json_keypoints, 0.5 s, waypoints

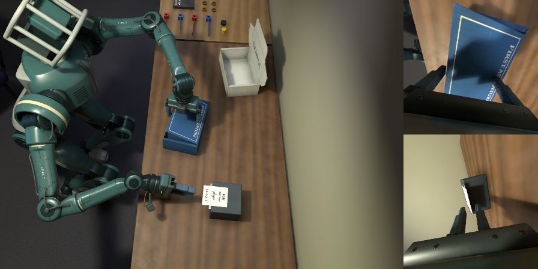R 620 -318 82, 97 9 -22, -22 -2 -98, 22. L 521 -10 95, 1 -1 -100, 100 -2 1, 110. Base. Camera 694 -862 1374, -6 52 -85, 98 20 6
{"right": {"points": [503.6, -329.3, 108.9, 624.7, -317.4, 102.7, 615.4, -318.4, 61.8]}, "left": {"points": [519.7, -8.9, 215.3, 586.0, -11.0, 96.1, 456.4, -8.6, 94.4]}, "base": [0.0, 0.0, 0.000]}

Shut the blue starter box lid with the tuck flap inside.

{"right": {"points": [504.4, -329.9, 108.2, 625.5, -318.0, 101.9, 616.2, -319.0, 61.0]}, "left": {"points": [539.5, -9.7, 203.0, 584.3, -11.1, 74.3, 456.5, -8.6, 94.9]}, "base": [0.1, 0.0, 0.000]}
